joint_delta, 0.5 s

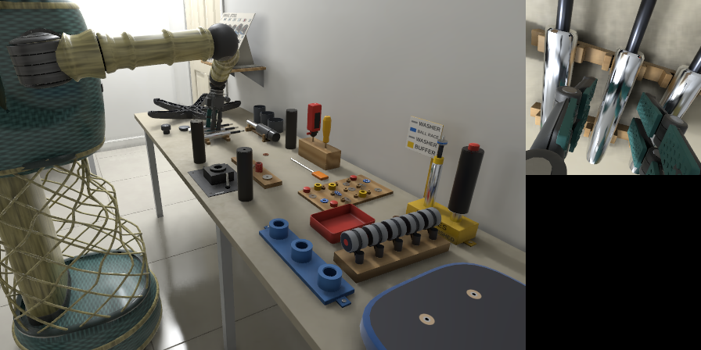R joints 95 -4 66 80 110 70 70, 654 273 58, -17 -2 -98, 11 -99 0, 46. Torso joints 603. Base. Camera 225 -1370 561, 35 84 -42, 92 -39 0

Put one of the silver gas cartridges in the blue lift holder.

R480496485499486481505500 B500500500
